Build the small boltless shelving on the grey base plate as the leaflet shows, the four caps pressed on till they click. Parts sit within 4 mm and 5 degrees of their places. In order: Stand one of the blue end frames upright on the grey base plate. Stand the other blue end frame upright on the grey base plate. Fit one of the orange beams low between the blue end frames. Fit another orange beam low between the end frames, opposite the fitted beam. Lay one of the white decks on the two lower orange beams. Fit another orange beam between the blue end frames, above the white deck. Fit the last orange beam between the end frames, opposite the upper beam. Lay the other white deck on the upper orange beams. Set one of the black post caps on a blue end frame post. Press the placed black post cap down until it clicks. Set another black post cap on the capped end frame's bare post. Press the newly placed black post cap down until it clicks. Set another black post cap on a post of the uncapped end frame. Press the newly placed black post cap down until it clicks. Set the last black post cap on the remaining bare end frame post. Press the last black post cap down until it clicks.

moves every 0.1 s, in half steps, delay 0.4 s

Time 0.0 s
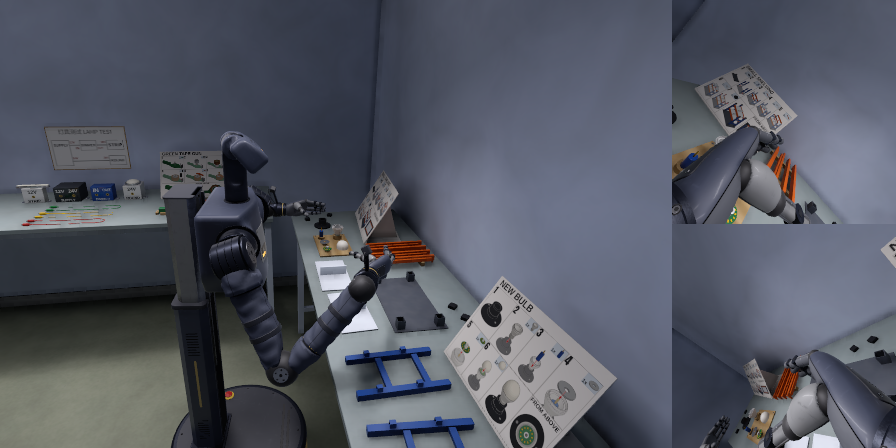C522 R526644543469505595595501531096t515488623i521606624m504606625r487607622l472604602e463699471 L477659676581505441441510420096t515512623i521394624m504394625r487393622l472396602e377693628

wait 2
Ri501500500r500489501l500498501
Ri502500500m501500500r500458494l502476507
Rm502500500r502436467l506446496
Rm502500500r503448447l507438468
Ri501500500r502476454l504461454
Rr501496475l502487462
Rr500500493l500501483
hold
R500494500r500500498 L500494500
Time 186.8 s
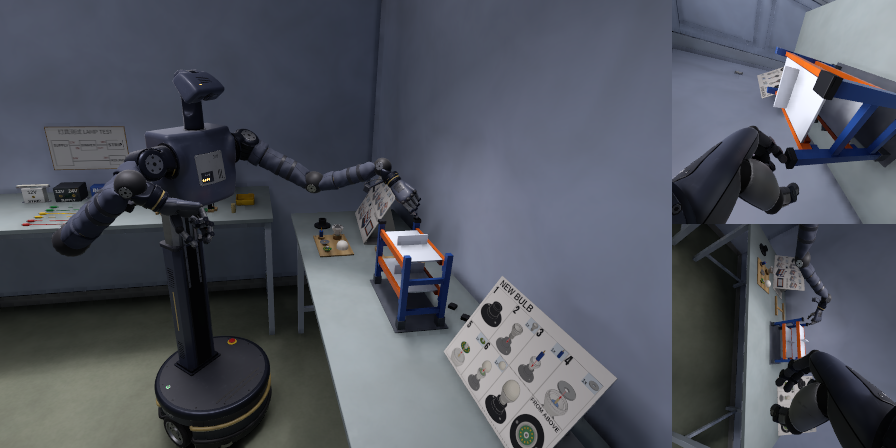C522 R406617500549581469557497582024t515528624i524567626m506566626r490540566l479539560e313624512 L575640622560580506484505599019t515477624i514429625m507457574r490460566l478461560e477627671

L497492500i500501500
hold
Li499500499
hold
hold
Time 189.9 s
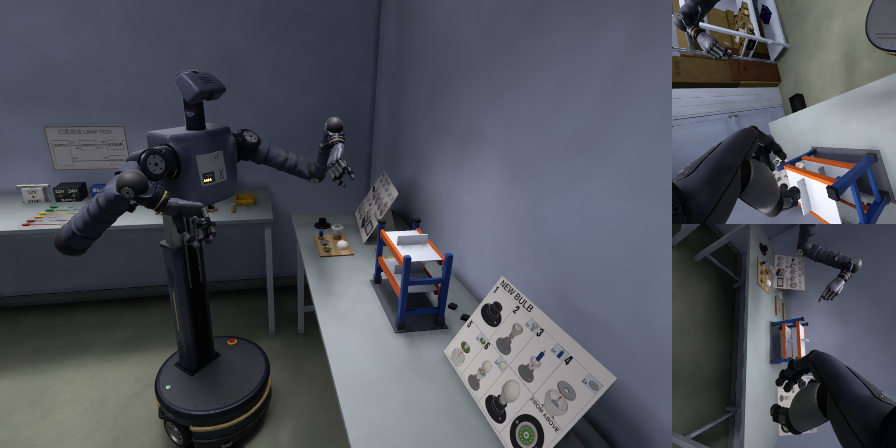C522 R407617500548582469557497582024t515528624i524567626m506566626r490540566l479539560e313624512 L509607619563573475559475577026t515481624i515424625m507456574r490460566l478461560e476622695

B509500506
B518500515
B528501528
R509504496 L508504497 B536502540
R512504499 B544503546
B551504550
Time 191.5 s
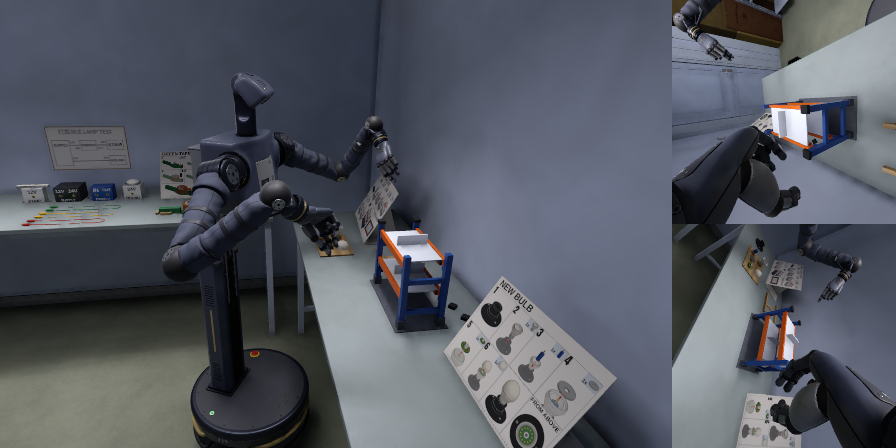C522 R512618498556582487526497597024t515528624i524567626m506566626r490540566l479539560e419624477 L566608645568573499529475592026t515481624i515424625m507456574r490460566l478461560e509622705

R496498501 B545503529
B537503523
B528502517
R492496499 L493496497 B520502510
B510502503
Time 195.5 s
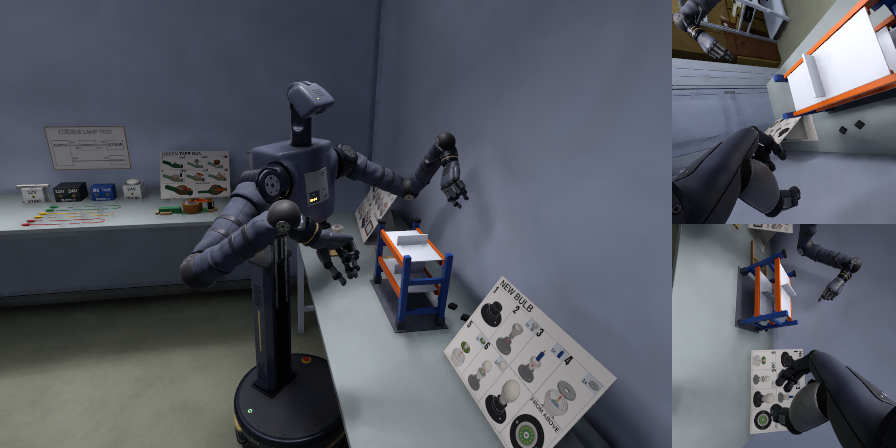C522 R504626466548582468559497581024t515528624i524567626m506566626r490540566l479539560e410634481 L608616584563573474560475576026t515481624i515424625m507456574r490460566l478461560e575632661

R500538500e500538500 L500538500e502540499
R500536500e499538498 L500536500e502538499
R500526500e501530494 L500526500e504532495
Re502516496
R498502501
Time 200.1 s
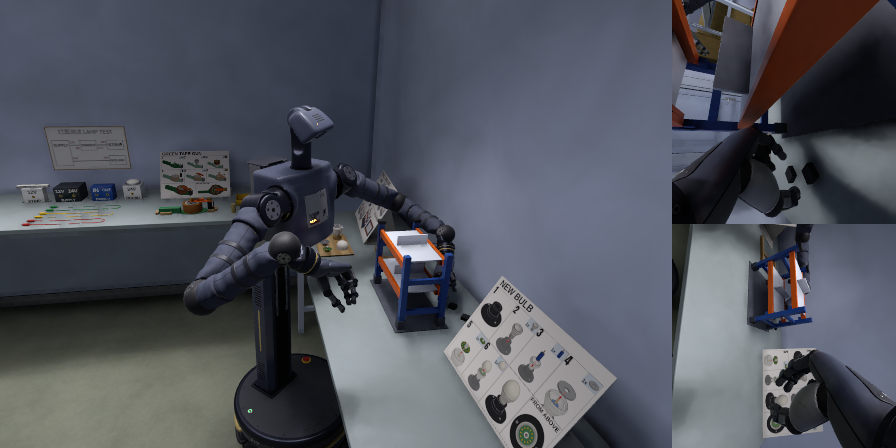C522 R504642466548582468559497581024t515528624i524567626m506566626r490540566l479539560e410649480 L606698572542582461567500574026t515481624i515424625m507456574r490460566l478461560e569649677

L507530495
L505526497502502499500
L503520498
L502514499500500500500
L500508500
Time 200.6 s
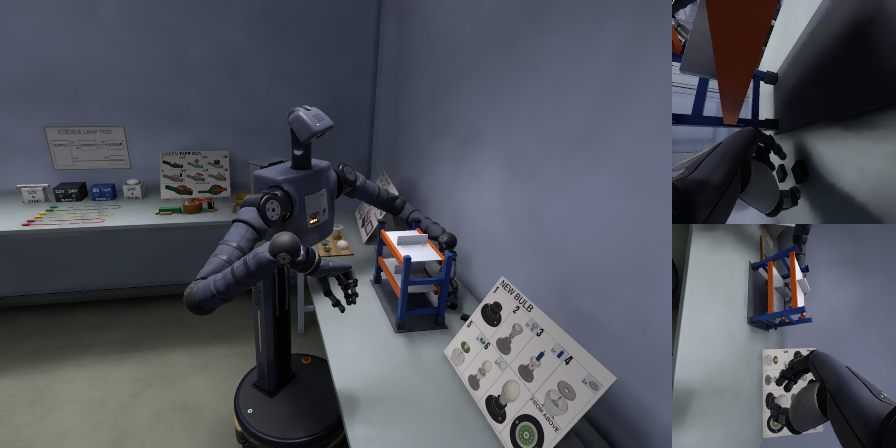C522 R504642466548582468559497581024t515528624i524567626m506566626r490540566l479539560e410649480 L608707570542582461568500574026t515481624i515424625m507456574r490460566l478461560e568653673

hold
hold
hold
hold
Lt500495500i500504500
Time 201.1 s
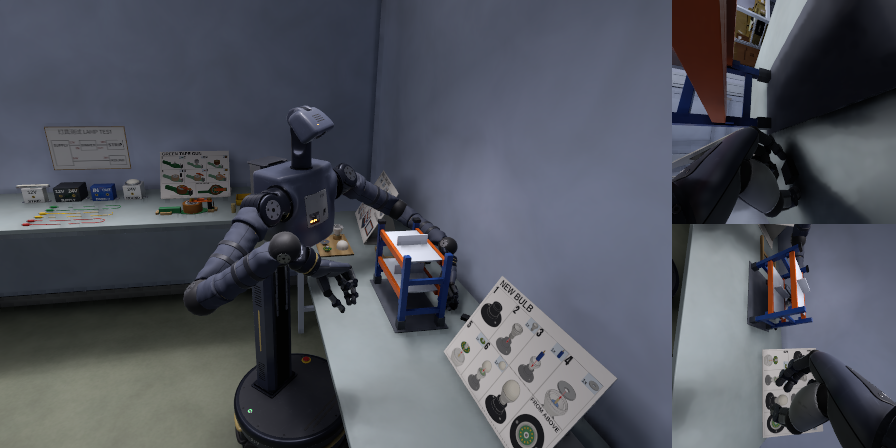C522 R504642466548582468559497581024t515528624i524567626m506566626r490540566l479539560e410649480 L609709570542582461568500573026t515481624i515424625m507456574r490460566l478461560e568655671

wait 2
Lt500496500i500504500
hold
Lt500497500i500504500
Lt500497500i500504500
Lt500497500
Lt500497500i500504500
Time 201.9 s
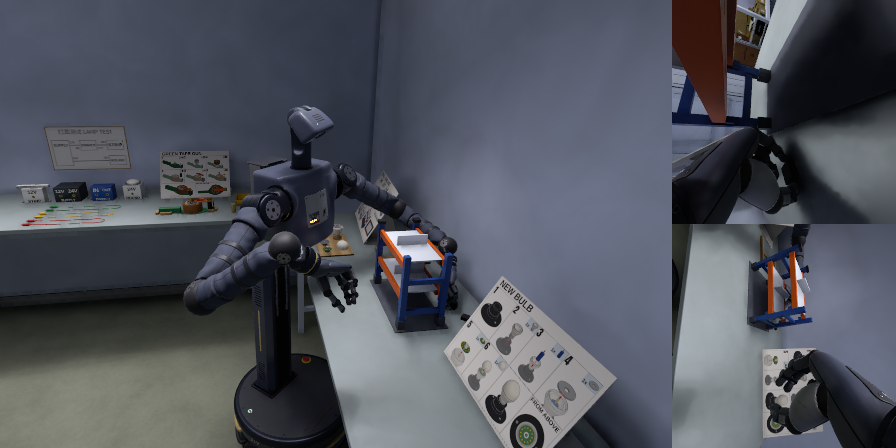C522 R504642466548582468559497581024t515528624i524567626m506566626r490540566l479539560e410649480 L609709570542582461568500573017t515475624i515430625m507456574r490460566l478461560e568655671

Lt500496500i500504500
Lt500498499i500502499
Lt500491498i501508498m500500497r500499498l501499498
Lt501485496i502514496r500500497
Lt501484495i502515495m500500497l501499497
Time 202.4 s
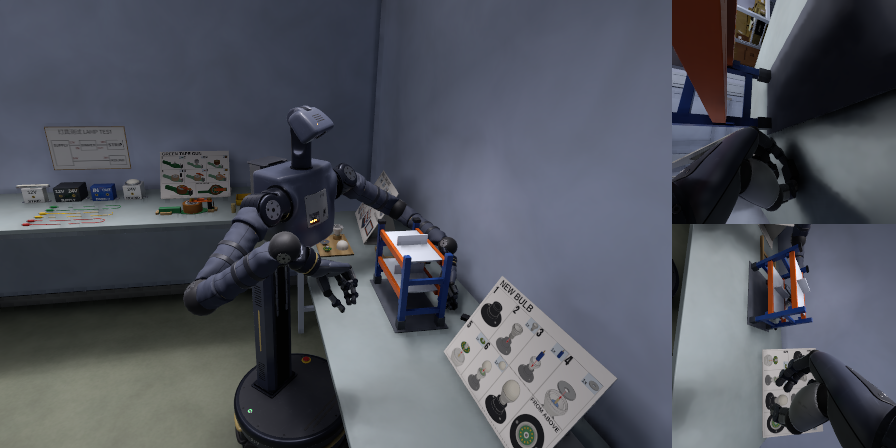C522 R504642466548582468559497581024t515528624i524567626m506566626r490540566l479539560e410649480 L609709570542582461568500573012t515472624i515434626m507456574r490460566l478461560e568655671

L500490500t501484495i502516495m500500497r500500497
L502472499m500500497r500500497l501500498
L504448495m500500497r500500497l500500498e513474505
L507426493501496504500m500500497r500500497l500500498
L508412487500494510500
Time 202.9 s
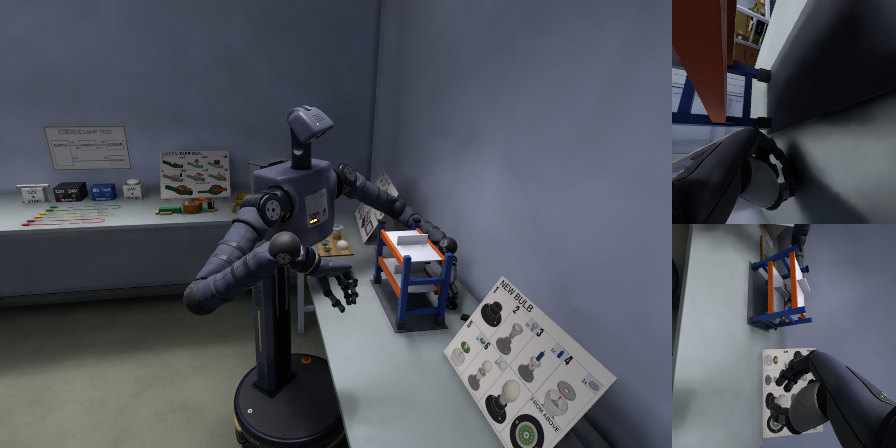C522 R504642466548582468559497581024t515528624i524567626m506566626r490540566l479539560e410649480 L609708570542582461568500573010t515471624i515435625m507456570r490460563l479460557e568654671

L513406481499492513500m500500497r500499497l500499498
L517404478498488514500
L517402476498486514500m500500497r500499498l500499498
L510404473499482516500
L505406472499476516500m500499498r500499498l500499498e522464479
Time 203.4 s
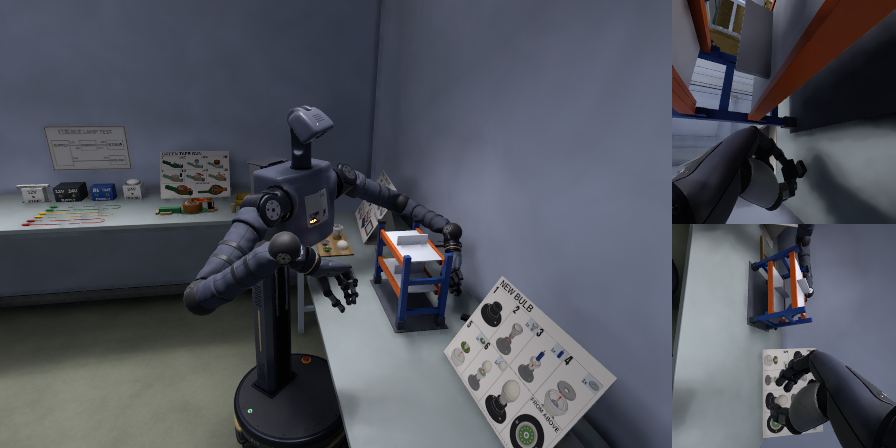C522 R504642466548582468559497581024t515528624i524567626m506566626r490540566l479539560e410649480 L611686566538585463564505577010t515471624i515435625m507456566r490460559l478460554e573647670

L497414472498472511500
L490422475500470507500
L481428474501468504500r500498499
L476432473501466502500
L470436472503466498500
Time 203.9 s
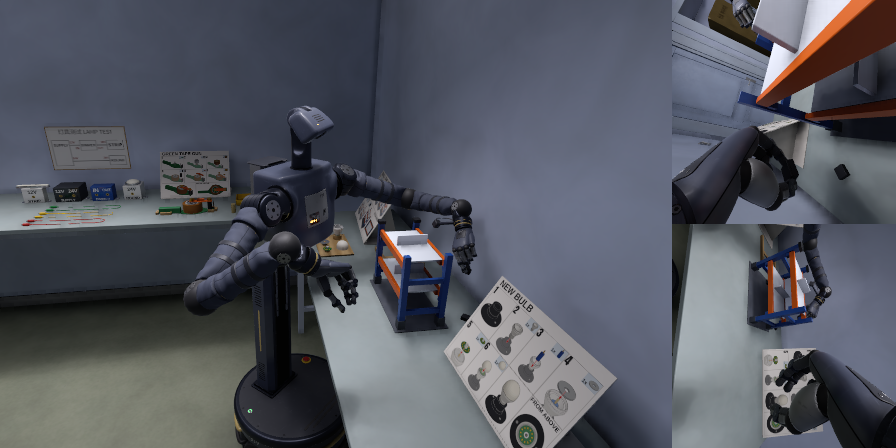C522 R504642466548582468559497581024t515528624i524567626m506566626r490540566l479539560e410649480 L613663560534588469547513587010t515471624i515435625m507455563r490458556l478458551e578638665

L466438470504466495500
L461442469505466494500
L453446465507468490500
L447452464508470487500
L444460463508472487500
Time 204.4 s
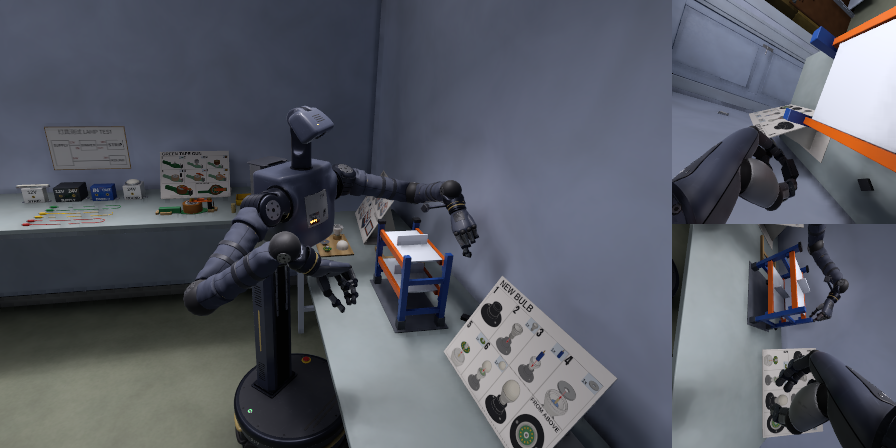C522 R504642466548582468559497581024t515528624i524567626m506566626r490540566l479539560e410649480 L606644553542589483518511598010t515471624i515435625m507455563r490457555l478458551e582630658

L450472467509476489500
L461486473507480490500
L473502483505486494500
L483520490503492498500
L492526496
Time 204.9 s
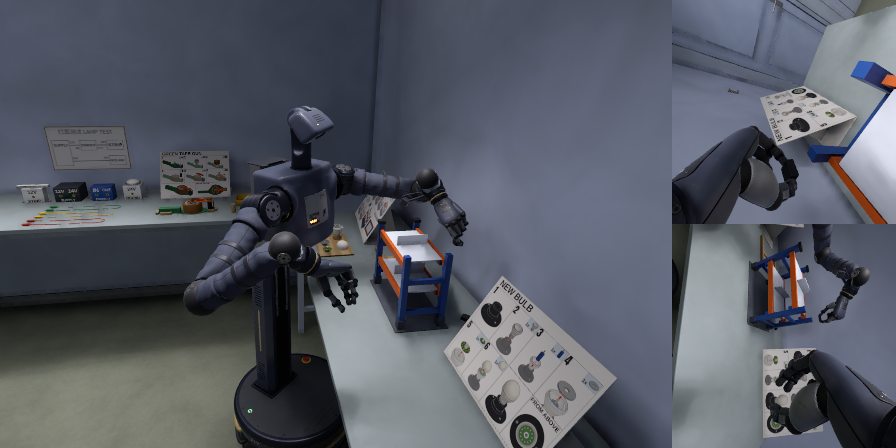C522 R504642466548582468559497581024t515528624i524567626m506566626r490540566l479539560e410649480 L593632544554584502491503600010t515471624i515435625m507455563r490457555l478458551e585622638

L499522498502500499500
L500514500
hold
L500502500
hold
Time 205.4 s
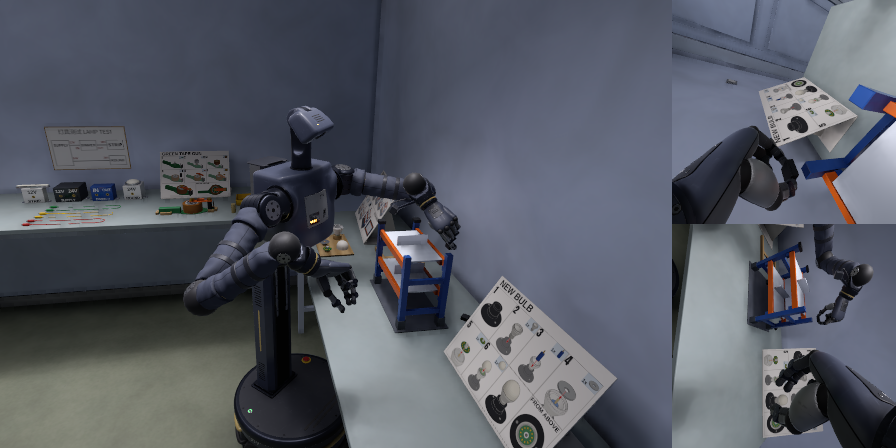C522 R504642466548582468559497581024t515528624i524567626m506566626r490540566l479539560e410649480 L589636542557582509484500599010t515471624i515435625m507455563r490457555l478458551e585623631

hold
hold
L498510501497502500500
L498520504496504498500e501508519
L499524506499504498500
L500518503
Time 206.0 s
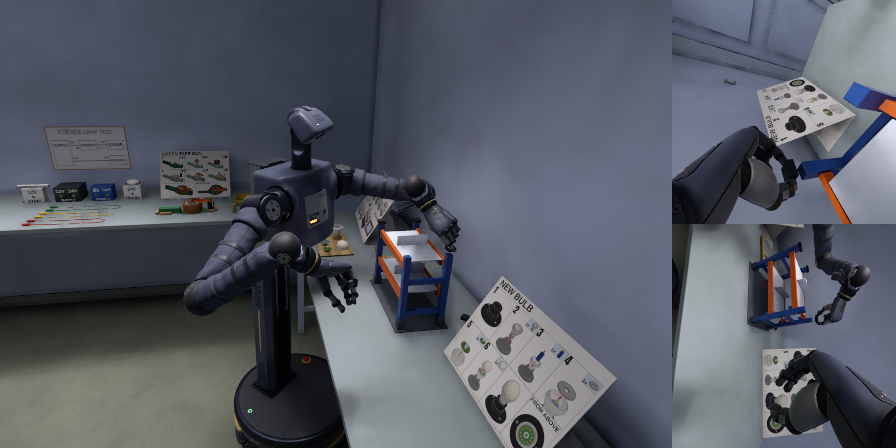C522 R504642466548582468559497581024t515528624i524567626m506566626r490540566l479539560e410649480 L589637541557582509484500599010t515471624i515435625m507455563r490457555l478458551e585623631

L498514501
L499510498
L500506500
hold
hold
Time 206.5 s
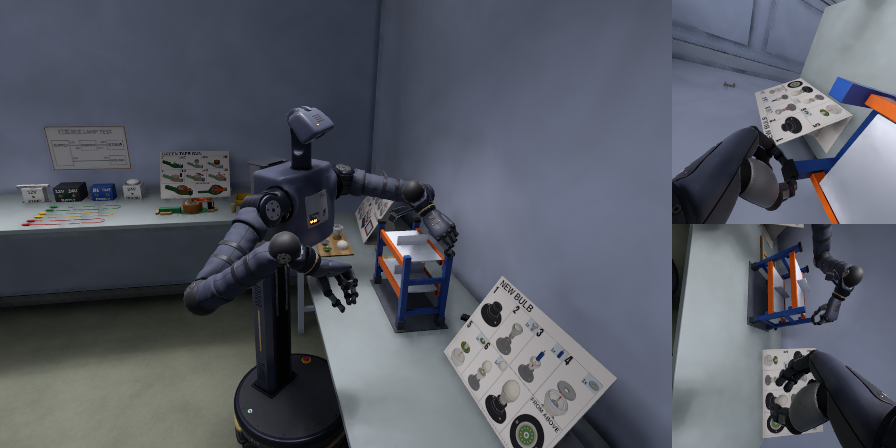C522 R504642466548582468559497581024t515528624i524567626m506566626r490540566l479539560e410649480 L589642542558581507486501599010t515471624i515435625m507455563r490457555l478458551e585626634

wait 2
Lt501492498i502508498
Lt501500500i500501500
Lt500502500i500498500
Lt500503500i500497500
Li500497500
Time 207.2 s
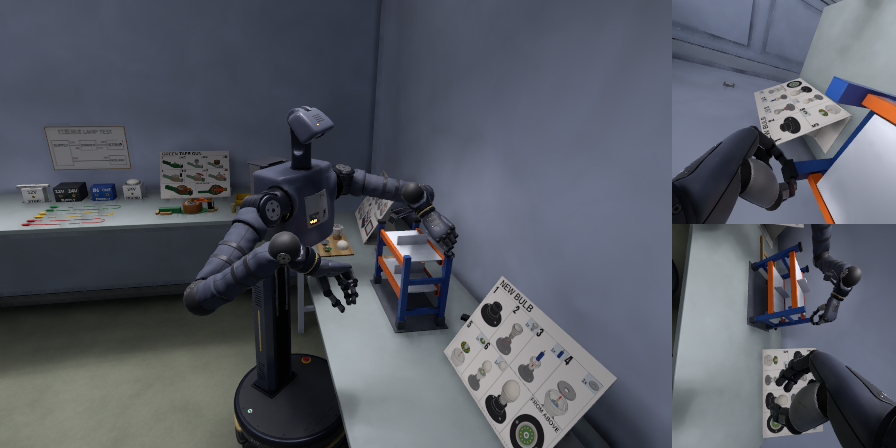C522 R504642466548582468559497581024t515528624i524567626m506566626r490540566l479539560e410649480 L589643542558581507486502599010t515471624i515435625m507455563r490457555l478458551e585626634

hold
Lt500502500m500501504r500501502l500501501
Li500499500m500500506r500502506l501502505
Lt500502500r500502504l500502504
Li500499500m499500506r500503504l501502504
